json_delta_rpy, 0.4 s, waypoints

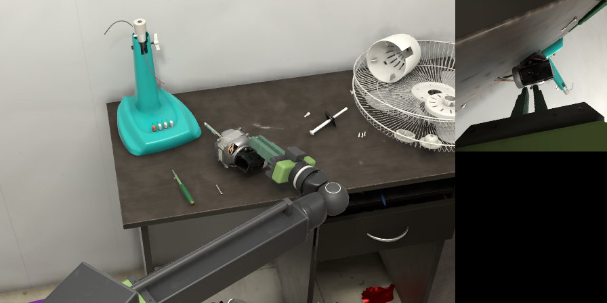R -19 -898 73, 95 -31 -5, 31 87 38, 13. Camera -718 263 1314, 41 -60 -68, -83 -55 -1

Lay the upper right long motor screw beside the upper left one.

{"arm": {"position": {"x": -0.9, "y": 1.1, "z": 3.2}, "rotation": {"roll": 0.0, "pitch": -0.6, "yaw": 0.0}, "grip": 0.00}}
